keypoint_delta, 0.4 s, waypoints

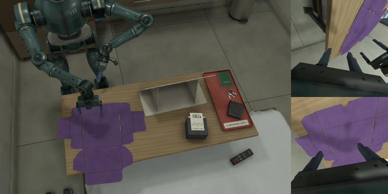R -265 1362 686, 1 98 -20, 99 1 11, 110. L -249 1399 935, -27 62 -74, 19 -72 -67, 50. Base. Camera 2283, 3 86 50, 100 -4 0

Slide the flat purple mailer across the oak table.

R498511500550503502470495493 L496512505495494502502485484 B500501501
